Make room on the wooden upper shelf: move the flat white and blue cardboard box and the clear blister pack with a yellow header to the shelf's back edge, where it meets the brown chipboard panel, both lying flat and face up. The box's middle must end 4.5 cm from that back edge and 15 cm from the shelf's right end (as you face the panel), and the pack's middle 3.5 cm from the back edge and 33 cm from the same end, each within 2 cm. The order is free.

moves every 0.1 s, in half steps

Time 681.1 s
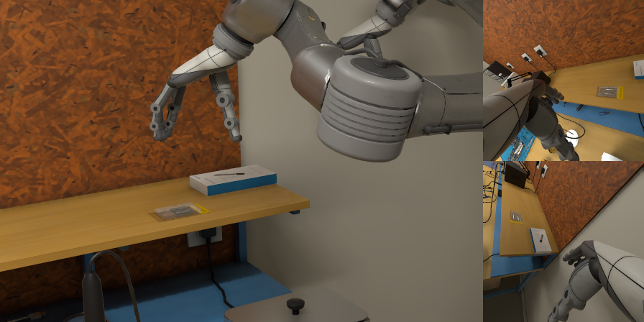C515 R560569665500600500404500530104t509490633i525612635m507613635r489613631e625519735 L484567564500600500596500471104t509510633i525388635m506387635r489387631e538541474

R503498500 L503498500
L503500503499502501500t501496501i500504501m500504500r500504500
L503504508499508504500t501493501i500507501m500507500r500507500
L503512514499514507500t502490500i500510500m500510500r500510500
L502520521499520510500t502490500i500510500m500511500r500511500
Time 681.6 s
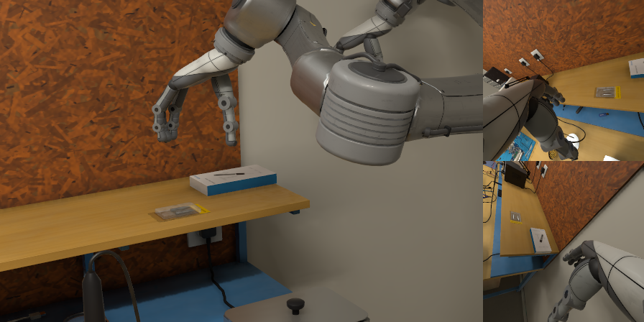C515 R560569665500600500404500530104t509490633i525612635m507613635r489613631e625519735 L484569566496600499593503464088t510501634i525397636m506396635r489395631e538543475

L502526527496526513500t502490500i500510500m500511500r500511500
L502528530495530514500t502490500i500510500m500511500r500511500
L502530532496532516500t502490500i500510500m500511500r500511500
L502532535496532516500t502490500i500510500m500511500r500511500
L502532535496532516500t502490500i500510500m500511500r500511500
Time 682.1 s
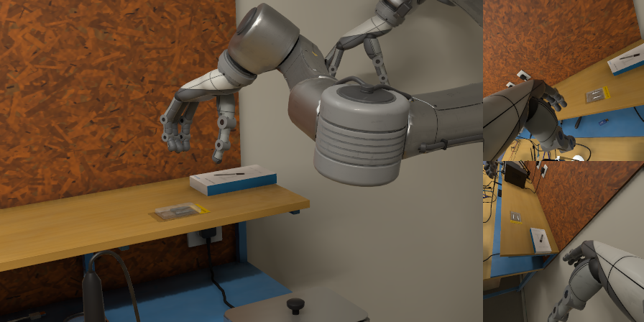C515 R560569665500600500404500530104t509490633i525612635m507613635r489613631e625519735 L483578575482598497578512439057t513486634i525413636m506413635r489413631e536549476

L502532532496532516500t502491500i500506500m500505500r500505500
L502532532496532516500t500498500i500505500m500505500r500505500
L502532532498532517500t500498500i500504500m500503500
L502532532498534517500t500499500m500501500
L502532532496534516500t501488498i500508498m500503499
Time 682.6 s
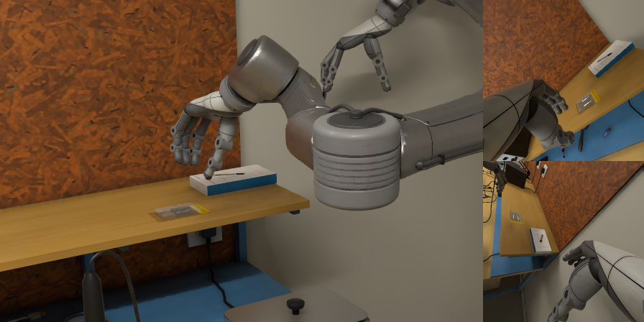C515 R560569665500600500404500530104t509490633i525612635m507613635r489613631e625519735 L482586584468595501553519418044t514480634i525420636m506419635r489419631e535557478

L501530531496532516500t500498500i500500499m500501500
L501532531496532516500t500495500i500502500m500503500
L499532533496532516500t499504501i500496501m500499501
L502532532496532516500m500499500
L502534532496532516500
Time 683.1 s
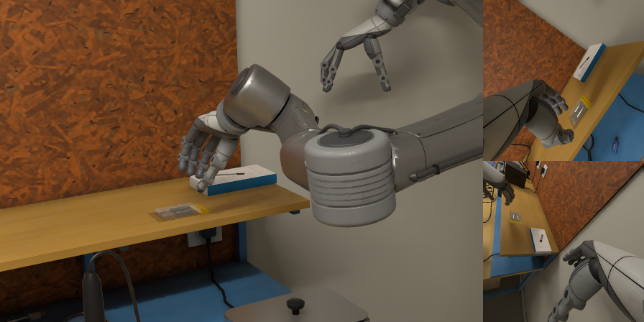C515 R560569665500600500404500530104t509490633i525612635m507613635r489613631e625519735 L481595593456589508523520405040t514477634i525421635m506420635r489419631e534563481

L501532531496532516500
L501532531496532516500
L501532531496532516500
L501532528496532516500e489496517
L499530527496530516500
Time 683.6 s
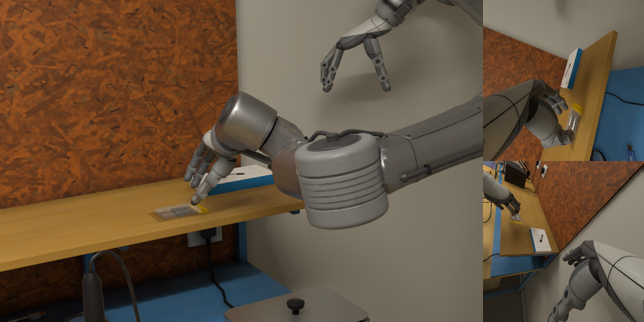C515 R560569665500600500404500530104t509490633i525612635m507613635r489613631e625519735 L480604602447583519492517402041t514478634i525420635m506420635r489419631e532566484

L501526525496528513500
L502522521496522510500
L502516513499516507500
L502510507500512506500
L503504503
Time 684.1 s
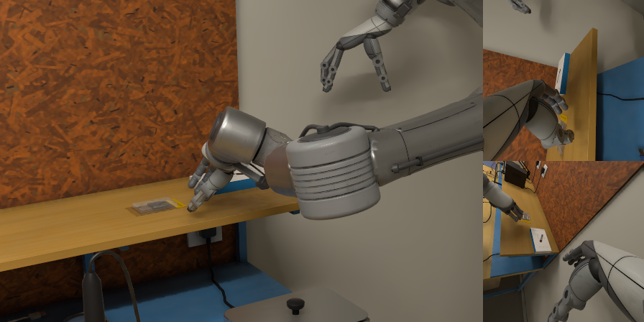C515 R560569665500600500404500530104t509490633i525612635m507613635r489613631e625519735 L479609607444579526474514404041t514478634i525420635m506420635r489419631e529564488

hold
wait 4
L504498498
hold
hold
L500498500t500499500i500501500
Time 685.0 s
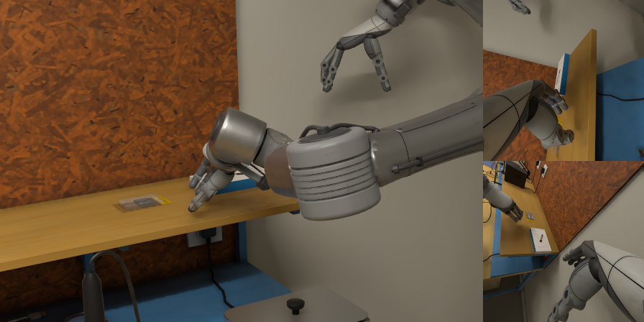C515 R560569665500600500404500530104t509490633i525612635m507613635r489613631e625519735 L480609607444579526474514404041t514478634i525420635m506420635r489419631e530564488

L493496507t501497500i500504500m500504500r500504500
L483496515t500496500i500502500m500501500
L471496528t501486497i499507498m500504499
L458494538t500499500i500501500m500502500
L450492544500498500500t500495499i500504500m500502500
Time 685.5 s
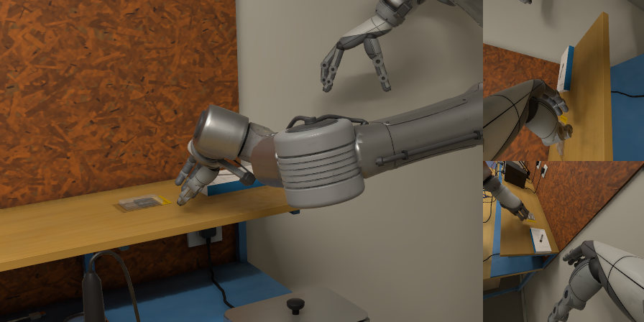C515 R560569665500600500404500530104t509490633i525612635m507613635r489613631e625519735 L472609613445579526474514404029t515470633i524425635m506424635r489423631e526563495

L449492545t500491498i500507499m500504499
L454494539501498501500t499504500i500499500m500500501
L464496532t499506501
L476500522m500498501
L486500512t499504501
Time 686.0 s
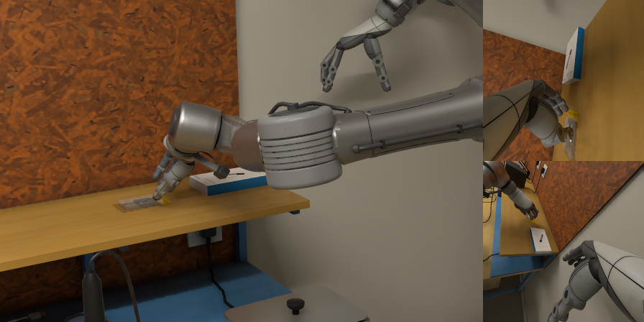C515 R560569665500600500404500530104t509490633i525612635m507613635r489613631e625519735 L461608622444579526475514404033t515473634i525425635m506424636r489423631e521561507

L494500503
L500498500
hold
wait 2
L503504497
L503508497
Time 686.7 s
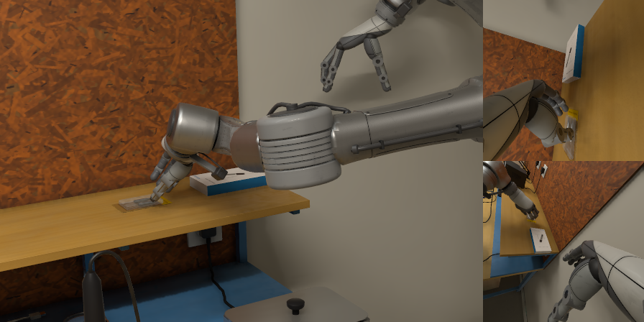C515 R560569665500600500404500530104t509490633i525612635m507613635r489613631e625519735 L460609623444579526475514404034t514474634i525425635m506424635r489423631e521561508

L504510498
L504510498501500499500
L503510497
L503510497
L504510498
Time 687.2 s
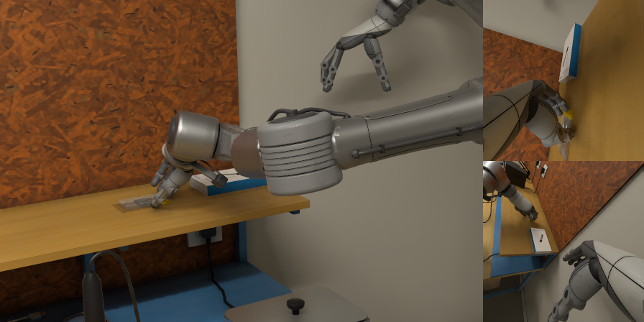C515 R560569665500600500404500530104t509490633i525612635m507613635r489613631e625519735 L460612622444579527475515404034t514475634i525425635m506424635r489423631e521563508

L501498499
L501498499
hold
hold
L504498498
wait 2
L496498502
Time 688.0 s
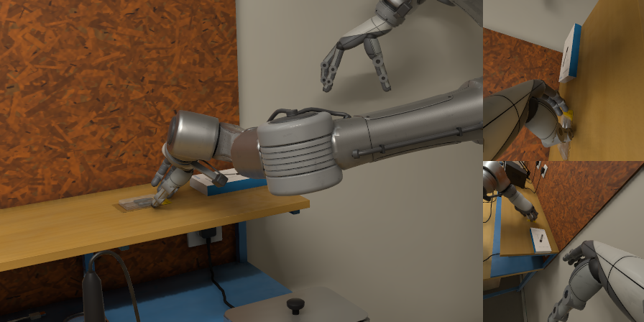C515 R560569665500600500404500530104t509490633i525612635m507613635r489613631e625519735 L461612622445579526475515404034t514475634i525425635m506424635r489423631e521563508

L485496505
L473494510
L466494518
L461496526
L455498532
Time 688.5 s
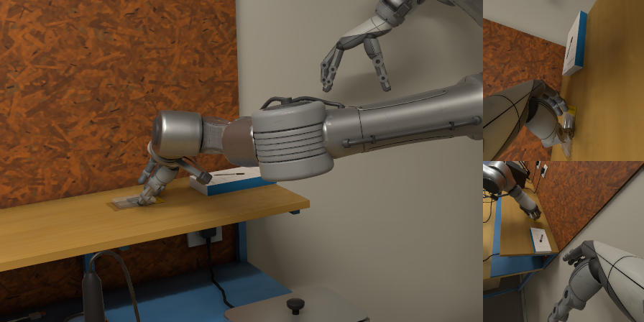C515 R560569665500600500404500530104t509490633i525612635m507613635r489613631e625519735 L452612626445579527475515404034t514475634i525424635m506424635r489423631e519560516

L451496534
L451496534
L455496532
L461498529
L471498522
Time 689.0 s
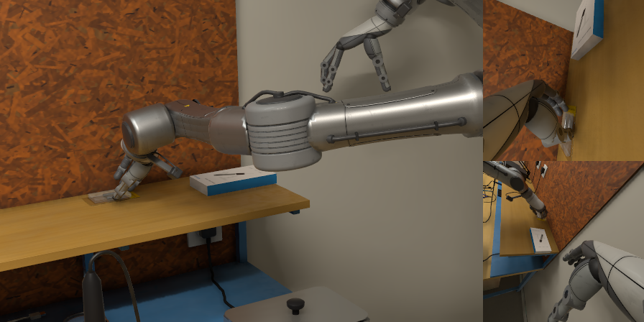C515 R560569665500600500404500530104t509490633i525612635m507613635r489613631e625519735 L439612636445579527475515404034t514475634i525424635m506424635r489423631e517561534

L482498513
L490496504
hold
hold
hold
hold
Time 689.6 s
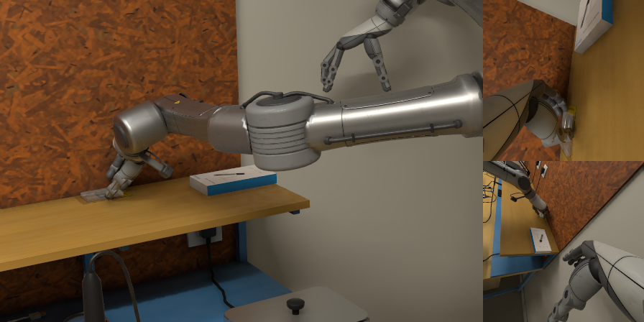C515 R560569665500600500404500530104t509490633i525612635m507613635r489613631e625519735 L436612638445579526475515404034t514475634i525424635m506424635r489423631e517562539

hold
L504496496
hold
hold
L506496497
L517490497497504497500t499504500i500496500m500496500r500496500
